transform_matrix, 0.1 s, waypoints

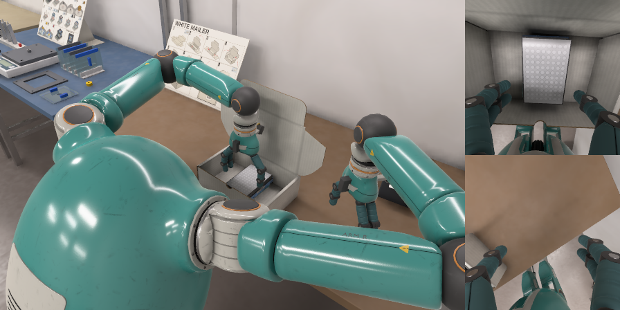R 349 -336 988, 0 0 -100, -57 -82 0, 113, tips 0 -66 146, 12 64 147, -12 64 147. L 378 -18 932, 1 0 -100, -3 -100 0, 100, tips 0 59 145, 12 -58 147, -12 -58 146. Base. Camera -238 -465 1577, 62 49 -60, 63 -78 1
right matrix: 0.823 -0.568 -0.001 0.349 -0.568 -0.823 -0.003 -0.336 0.001 0.004 -1.000 0.988; gripper: 0.113; thumb: 0.000 -0.066 0.146; index: 0.012 0.064 0.147; middle: -0.012 0.064 0.147
left matrix: 0.999 -0.033 0.008 0.378 -0.033 -0.999 -0.003 -0.018 0.008 0.002 -1.000 0.932; gripper: 0.100; thumb: 0.000 0.059 0.145; index: 0.012 -0.058 0.147; middle: -0.012 -0.058 0.146
base: 0.000 0.000 0.000

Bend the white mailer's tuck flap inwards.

right matrix: 0.824 -0.566 0.001 0.349 -0.566 -0.824 -0.004 -0.337 0.003 0.002 -1.000 0.987; thumb: 0.000 -0.065 0.146; index: 0.012 0.065 0.147
left matrix: 0.999 -0.032 0.007 0.373 -0.032 -0.999 -0.001 -0.017 0.007 0.001 -1.000 0.974; thumb: 0.000 0.060 0.145; index: 0.012 -0.059 0.147; middle: -0.012 -0.059 0.147
